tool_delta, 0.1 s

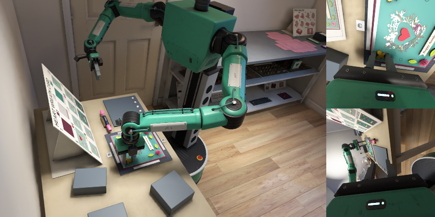R -269 722 1145, 39 44 -81, -18 90 40, 31. L -37 792 634, 0 100 0, 90 0 43, 28. Base. Camera 1666, 9 62 78, 99 -14 0

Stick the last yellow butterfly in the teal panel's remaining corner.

R500500500500500500500 L501500496500500500509 B500500500
